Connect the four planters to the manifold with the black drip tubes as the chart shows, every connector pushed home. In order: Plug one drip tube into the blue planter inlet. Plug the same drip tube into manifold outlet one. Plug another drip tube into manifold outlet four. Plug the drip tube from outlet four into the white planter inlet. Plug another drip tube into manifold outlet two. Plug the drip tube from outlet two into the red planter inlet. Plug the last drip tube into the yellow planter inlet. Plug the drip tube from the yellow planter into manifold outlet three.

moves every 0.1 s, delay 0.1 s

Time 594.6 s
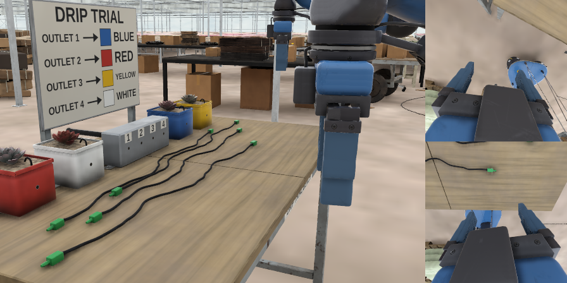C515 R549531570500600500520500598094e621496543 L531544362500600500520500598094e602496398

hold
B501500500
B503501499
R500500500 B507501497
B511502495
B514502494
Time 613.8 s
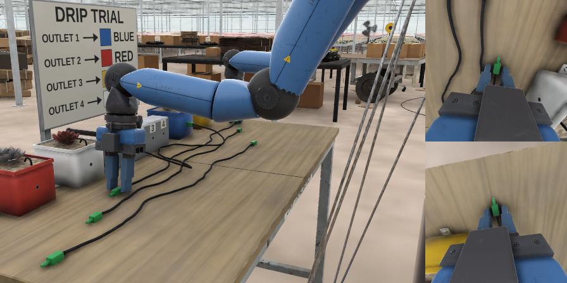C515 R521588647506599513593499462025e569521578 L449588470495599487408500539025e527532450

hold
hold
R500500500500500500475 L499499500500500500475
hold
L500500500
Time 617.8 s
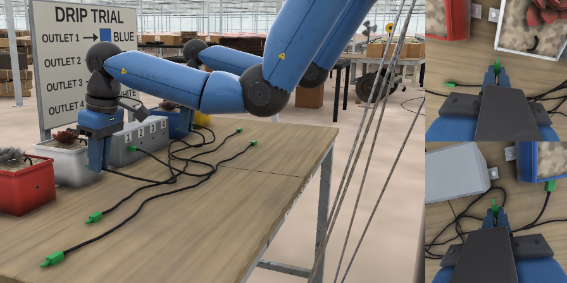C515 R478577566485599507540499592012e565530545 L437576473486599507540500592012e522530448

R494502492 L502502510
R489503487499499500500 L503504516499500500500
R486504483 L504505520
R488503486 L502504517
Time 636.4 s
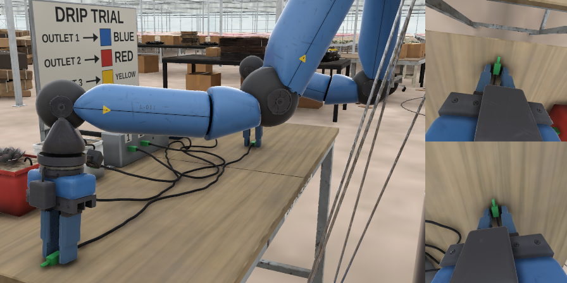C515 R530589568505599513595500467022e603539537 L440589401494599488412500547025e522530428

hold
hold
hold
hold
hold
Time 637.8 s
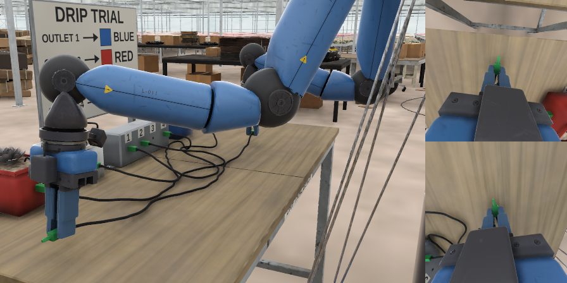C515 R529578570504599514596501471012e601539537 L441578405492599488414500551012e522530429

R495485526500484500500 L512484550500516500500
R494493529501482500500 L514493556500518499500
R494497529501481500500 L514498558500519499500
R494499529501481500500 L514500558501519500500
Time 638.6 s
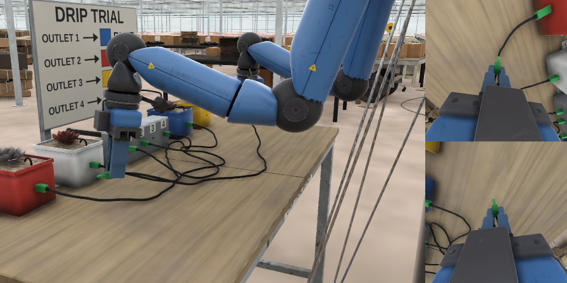C515 R524572594496599514597500526012e592538544 L453572453487599493453500588012e535536442

R494500529501482500500 L514500558501519500500
R494499529501481500500 L514500557501519500500
R494499529500481500500 L514500558501519500500
R493500529500481500500 L513501558501520500500
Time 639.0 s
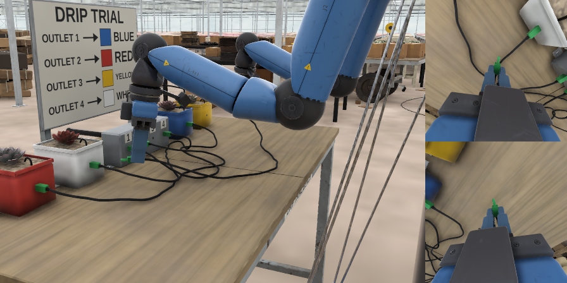C515 R521572607492599513585500552012e586536550 L459572478485599497480500598012e538536447

R491502530501481500500 L510502560500519500500
R488503531501481501500 L507504561500519500500
R486504532501481501500 L505505561501519500500
R484505532501482500500 L504505561501519500500
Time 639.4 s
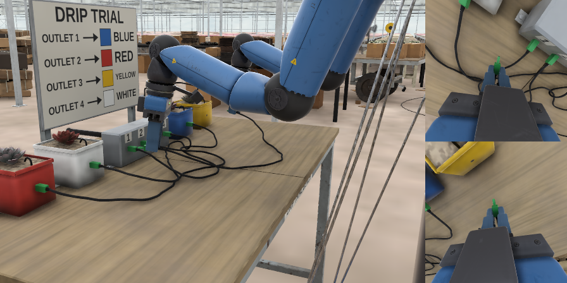C515 R517574621488599510566500575012e580533559 L463574505484599501510501599012e535534456

R485505531501483500500 L504505559501518500500
R486504529500483500500 L504505555501517500500
R490503521500487500500 L503503541501513500500
R494501513501493500500 L501501525501508500500
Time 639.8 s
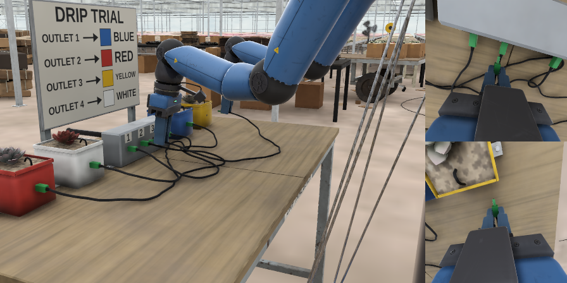C515 R510576635486599507544500590012e573526570 L465576530486599505536501593012e529528469

R498499505501497501500 L500501511
hold
hold
R500500500 L500499499
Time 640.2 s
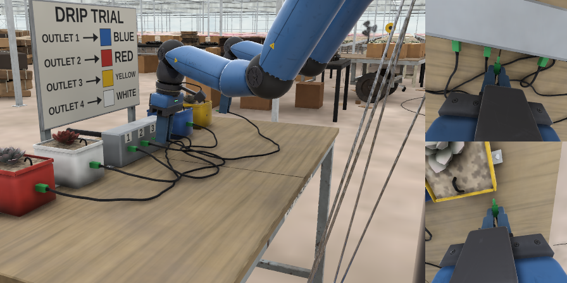C515 R509576637485599507540500592012e571525573 L465577534486599506540500592012e528526472

hold
R500500500 L500500501
R497501496 L501501505
R494502492 L501502509
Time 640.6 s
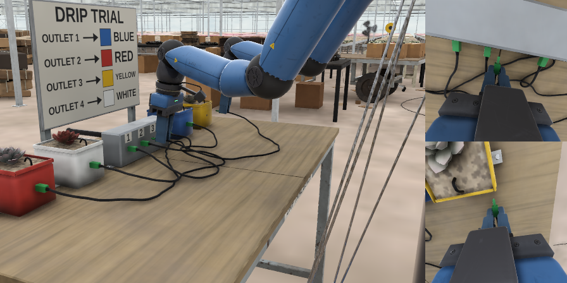C515 R509576637485599507541500591012e571524573 L465577535486599506540500592012e528526472

R489504487 L502503515
R486506483499499499500 L502504520
R488506486 L501504518
R491503492 L499502512
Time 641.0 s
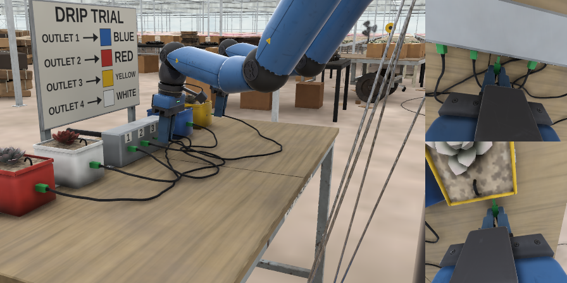C515 R504579631486599506540500592012e569525571 L466579542486599506540500592012e526523477

R493501498 L496501506
R493500501 L495500503
R494499502 L494499502
R495499502 L495499502
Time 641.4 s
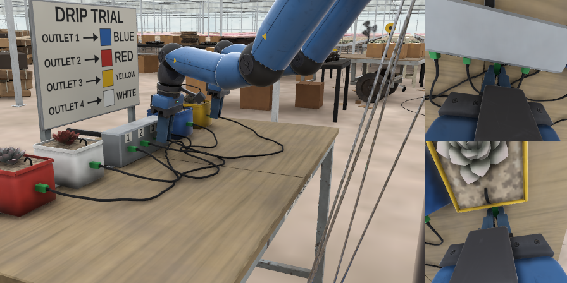C515 R501579630486599506540500592012e567524571 L464579545486599506540500592012e525520480

R496500503
L497500501500500501500
hold
hold
R497501502 L496500501
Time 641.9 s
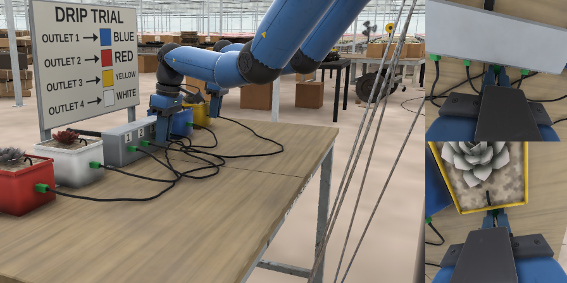C515 R500579630486599505540500592012e566523572 L464579545486599506540500591012e524519481

R495501503 L494500502
R492501505 L491500504
R489501506 L489500505
R487501506 L488500506
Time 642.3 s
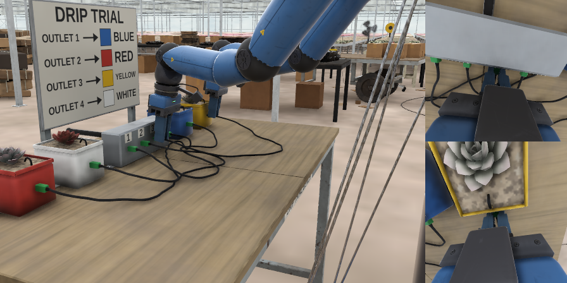C515 R499579630487599505540501592012e565522573 L463579545486599506540500591012e522518482

R486501507 L486500507
R486501508 L486500507
R489501506
R492501505 L493500504501500501500
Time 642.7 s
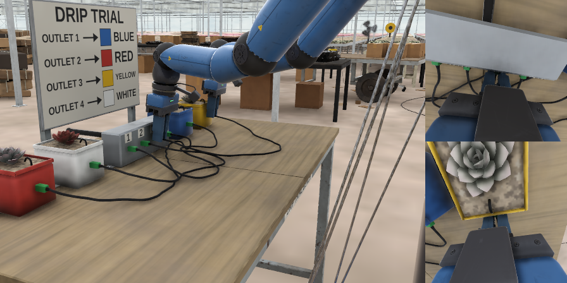C515 R498579631488599505540500592012e563520574 L461579546487599505541500591012e520516483

R496501503501500501500 L497500503
R499501502 L499500501
R500501500 L501500500500500500500
R500501500 L501500500
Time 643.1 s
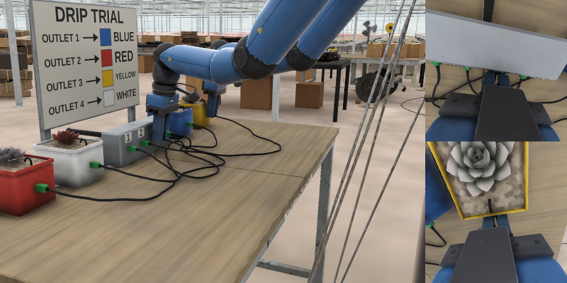C515 R498579631487599505540500592012e564521574 L461579546487599506541500591012e521517483

R500501500500500500500
hold
hold
R500501500500500500513 L501500500500500500513
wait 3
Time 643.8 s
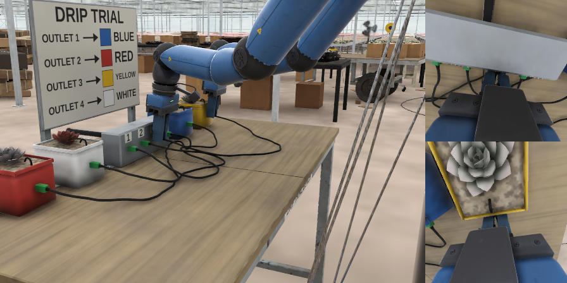C515 R498579631487599506540500592012e564521573 L461579546487599505540500591012e522517482

hold
hold
R502496499 L502496498
R506490498 L505490497
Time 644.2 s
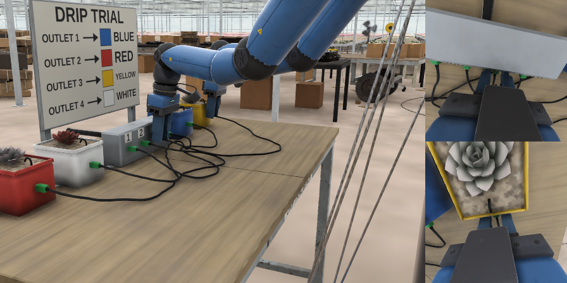C515 R498579631487599506540500592025e564521573 L462579546487599505541500591025e522517482

R512482495500500500540 L511482495500500500540
R519473492500500500540 L519473492500500500540
R526468489500500500540 L526468488500500500540
R532468486500500500540 L532469486500500500540
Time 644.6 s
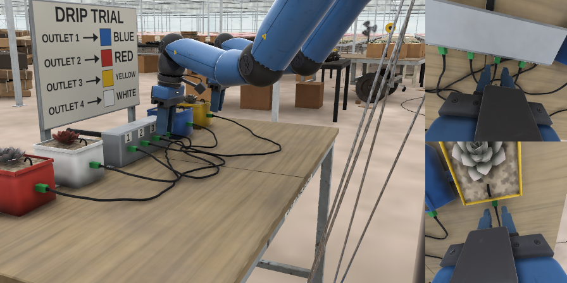C515 R503572629487599506540500592025e568524571 L467571544487599506540500591025e526521479

R536469484500500501540 L537470484500500500540
R538470483502500502530 L539470483500500500527
R533475485504500503500 L534475486502500501500
R523483490504501504500 L524483490504500503500
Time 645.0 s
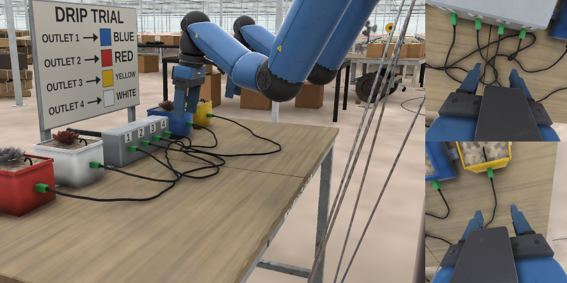C515 R518558622485599508540499592069e578531564 L482557537486599507541499591065e535528473

R512491495503501503500 L513491494503500503500
R504497499 L504497498
hold
hold
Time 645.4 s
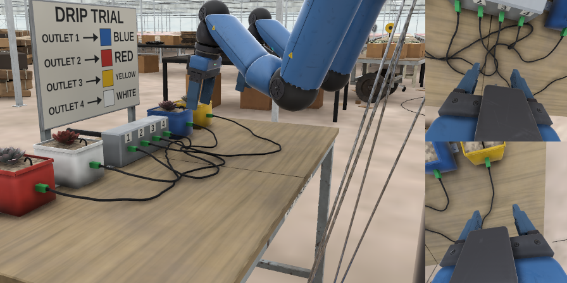C515 R525552619481597513541496591070e583534560 L489552534482598511541497591070e539531469

R500500500
hold
hold
hold
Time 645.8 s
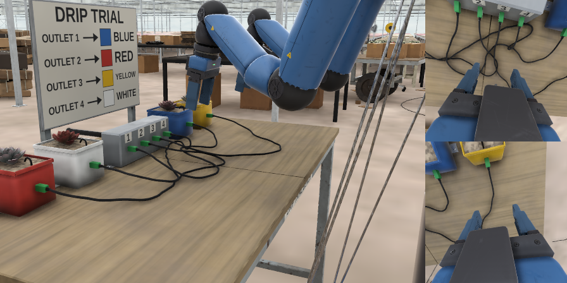C515 R525553620481597512541496591070e583534560 L489553534483598511541497591070e539531469

hold
R500500500
hold
hold
